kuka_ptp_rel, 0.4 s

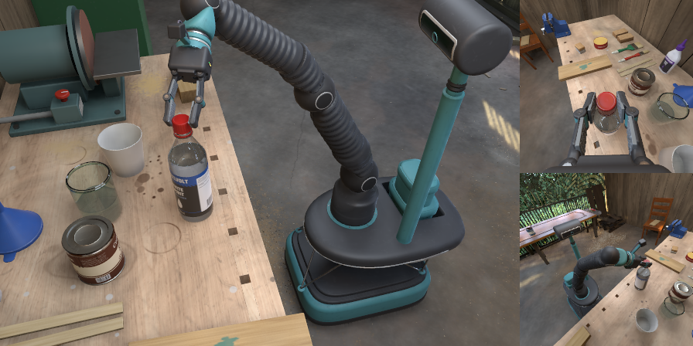R joints -11 23 29 46 88 -41, 598 270 1130, 32 79 -53, 93 -38 0, 33. Torso joints 153. Camera 609 935 1609, -16 -70 -69, -97 24 -1

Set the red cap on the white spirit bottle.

PTP_REL {A1 -2.19, A2 -6.00, A3 10.56, A4 -6.15, A5 -8.84, A6 2.60}
GRIP(0.0)
